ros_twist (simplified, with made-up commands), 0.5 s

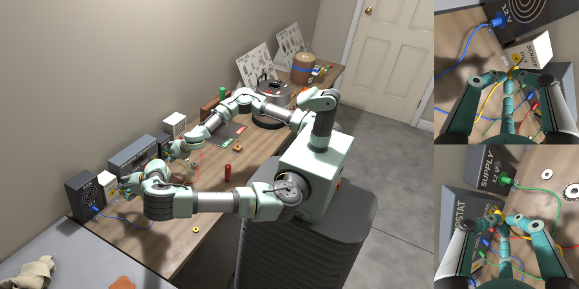R 653 -1 110, 65 -16 -74, -72 16 -67, 9, tips 0 -20 147, 9 1 145, -8 1 145. L 656 289 110, 67 8 -73, 73 8 68, 9, tips 0 20 146, 9 -2 144, -9 -2 144. Base. Camera -147 964 1105, 40 -70 -59, -85 -53 5

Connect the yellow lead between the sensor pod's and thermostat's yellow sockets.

right_twist: {linear: {x: 0.016, y: 0.017, z: -0.067}, angular: {x: 0.01, y: 0.00, z: 0.18}}
right_gripper: {position: 0.000}
right_thumb: {thumb_x: 0.000, thumb_y: 0.000, thumb_z: 0.000}
right_index: {index_x: 0.000, index_y: 0.000, index_z: 0.000}
right_middle: {middle_x: 0.000, middle_y: 0.000, middle_z: 0.000}
left_twist: {linear: {x: 0.013, y: -0.001, z: -0.068}, angular: {x: -0.01, y: 0.00, z: -0.13}}
left_gripper: {position: 0.000}
left_thumb: {thumb_x: 0.000, thumb_y: 0.000, thumb_z: 0.000}
left_index: {index_x: 0.000, index_y: 0.000, index_z: 0.000}
left_middle: {middle_x: 0.000, middle_y: 0.000, middle_z: 0.000}
cmd_vel: {linear: {x: 0.000, y: 0.000}, angular: {z: 0.000}}
